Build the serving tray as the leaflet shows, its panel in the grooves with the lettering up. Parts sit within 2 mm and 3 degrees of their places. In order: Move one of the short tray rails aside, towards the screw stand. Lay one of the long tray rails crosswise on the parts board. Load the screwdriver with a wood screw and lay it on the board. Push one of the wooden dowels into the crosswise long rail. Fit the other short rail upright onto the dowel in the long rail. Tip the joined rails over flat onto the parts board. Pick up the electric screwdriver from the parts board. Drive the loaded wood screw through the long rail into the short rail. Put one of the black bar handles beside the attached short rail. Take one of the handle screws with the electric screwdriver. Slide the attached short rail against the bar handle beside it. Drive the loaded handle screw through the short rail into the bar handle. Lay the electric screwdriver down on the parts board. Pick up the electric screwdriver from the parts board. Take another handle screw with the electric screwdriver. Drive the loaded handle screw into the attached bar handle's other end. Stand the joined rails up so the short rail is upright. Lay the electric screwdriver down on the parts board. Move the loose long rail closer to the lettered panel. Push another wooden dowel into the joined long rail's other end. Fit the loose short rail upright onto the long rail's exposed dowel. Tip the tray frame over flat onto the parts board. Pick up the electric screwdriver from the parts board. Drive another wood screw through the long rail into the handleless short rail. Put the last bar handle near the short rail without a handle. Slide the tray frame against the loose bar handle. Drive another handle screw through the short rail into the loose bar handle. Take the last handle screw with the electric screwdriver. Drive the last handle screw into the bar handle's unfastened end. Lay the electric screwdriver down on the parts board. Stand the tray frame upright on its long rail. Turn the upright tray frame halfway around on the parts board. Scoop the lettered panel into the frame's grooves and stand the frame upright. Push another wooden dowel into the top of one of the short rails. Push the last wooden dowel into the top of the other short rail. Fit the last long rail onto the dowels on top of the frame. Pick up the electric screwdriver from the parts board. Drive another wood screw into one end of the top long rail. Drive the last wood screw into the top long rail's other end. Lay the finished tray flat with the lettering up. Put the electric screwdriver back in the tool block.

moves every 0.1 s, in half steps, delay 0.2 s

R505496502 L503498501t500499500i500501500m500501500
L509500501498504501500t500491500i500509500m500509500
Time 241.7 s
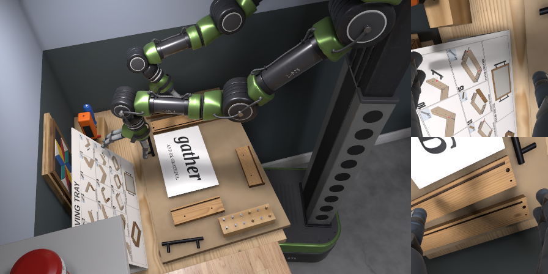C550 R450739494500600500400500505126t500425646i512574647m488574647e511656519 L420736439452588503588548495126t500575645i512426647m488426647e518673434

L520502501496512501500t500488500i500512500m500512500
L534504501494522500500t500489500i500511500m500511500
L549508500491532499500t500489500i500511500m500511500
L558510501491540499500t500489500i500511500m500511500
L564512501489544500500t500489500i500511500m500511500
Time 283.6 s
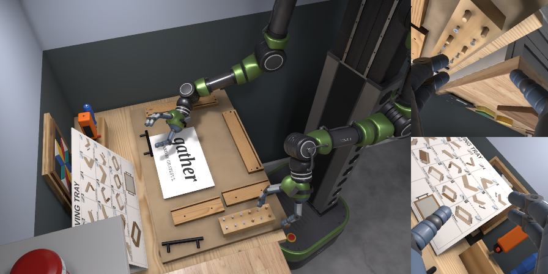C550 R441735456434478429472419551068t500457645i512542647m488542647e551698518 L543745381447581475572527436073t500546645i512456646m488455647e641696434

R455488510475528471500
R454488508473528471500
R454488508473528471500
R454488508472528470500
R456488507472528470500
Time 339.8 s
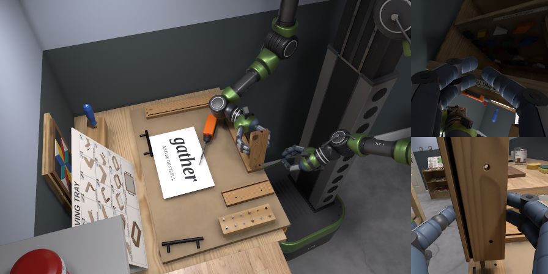C550 R535736440526500403403500474053t500466644i512536646m488536646e564698537 L567770451440561551457529414005t500511645i512490647m488490646e651674389

R503512501 Le490500491
R501512502
R501512502
R501514502 Le494500494
R501514502
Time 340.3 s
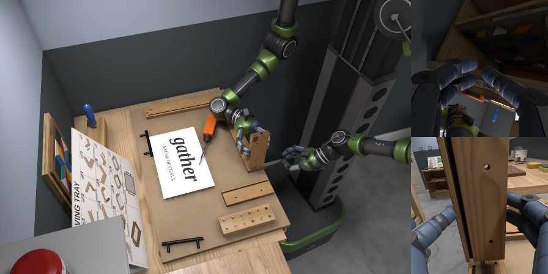C550 R535738439526500403403500474053t500466644i512536646m488536646e563698536 L567770451440561551457529414005t500511645i512490647m488490646e651674389

R501516502 Le490500491
R501518502
hold
hold
R500500500500500500500
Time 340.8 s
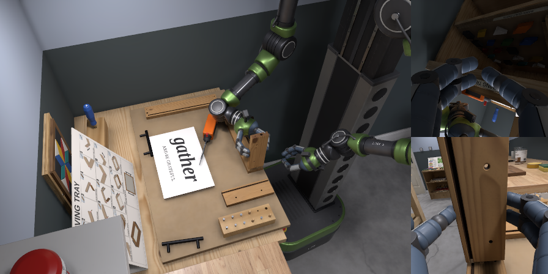C550 R535740439526499403403500474053t500466644i512536646m488536646e562698535 L567770452439561551457529414005t500511645i512490647m488490646e651674389

R501498502
hold
hold
hold
R501500502
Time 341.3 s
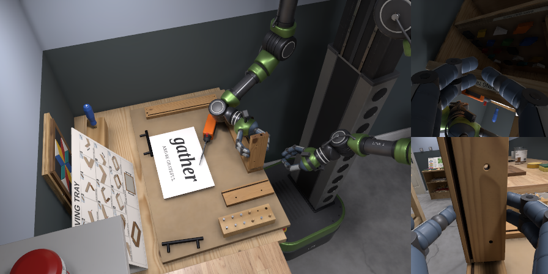C550 R535740439526499403403500474053t500466644i512536646m488536646e562698535 L567770451440561551457529414005t500511645i512490647m488490646e651674390

hold
hold
hold
hold
hold
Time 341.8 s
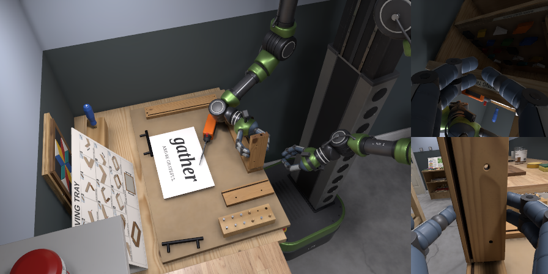C550 R535740439526499403403500474053t500466644i512536646m488536646e562698535 L567770451440561551457529414005t500511645i512490647m488490646e651674390

hold
hold
hold
hold
hold
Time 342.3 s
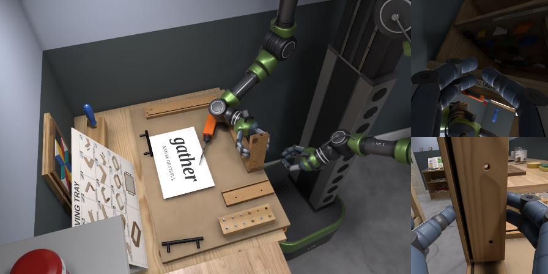C550 R535740439526499403403500474053t500466644i512536646m488536646e562698535 L567770451440561551457529414005t500511645i512490647m488490646e651674390

L500498500500498500500
R501500502503500501500 L499492496504492499500
L497486491508486499500e499494490
L495476485514476497500e505490490
R501500502500500500500 L493468479516468497500e509488490
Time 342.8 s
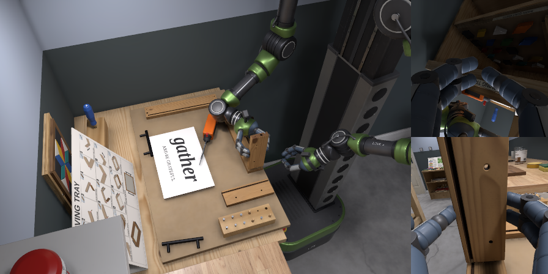C550 R535740439526500403403500474053t500466644i512536646m488536646e562698535 L567769451439561550459530414005t500511645i512490647m488490646e651674389

L491462476520462495500
L491458474521458494500
L491458474522458496500
L489458474522456496500
L489458476522456496500
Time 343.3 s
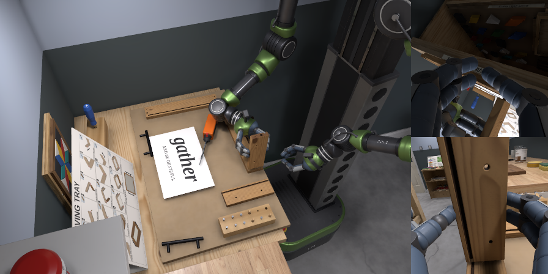C550 R535740439526500403403500474053t500466644i512536646m488536646e562698535 L565763446429557542481542411005t500511645i512490647m488490646e656671389

L489460481522456496500
L490460483523458498500
L488460485523458498500
L490460484523456498500
L489460487523456498500
